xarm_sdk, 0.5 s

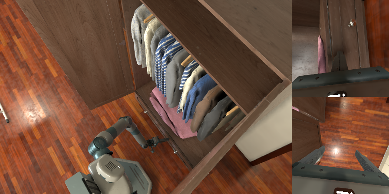R 455 -636 980, 0 0 -100, 0 -100 0, 128. L 627 127 253, 87 -28 -41, -44 -5 -90, 0. Camera 182 -291 2599, 21 36 -91, 82 -56 -3
right.set_servo_cartesian([455.3, -635.9, 980.3, -179.9, 0.1, 0.0])
right.set_gripper_position(850)
left.set_servo_cartesian([626.9, 127.0, 252.9, -114.7, -9.7, -103.1])
left.set_gripper_position(0)

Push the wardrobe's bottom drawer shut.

right.set_servo_cartesian([455.0, -635.9, 980.3, -179.9, 0.2, 0.0])
left.set_servo_cartesian([597.6, 120.2, 279.2, -113.8, -8.1, -104.4])
left.set_gripper_position(334)
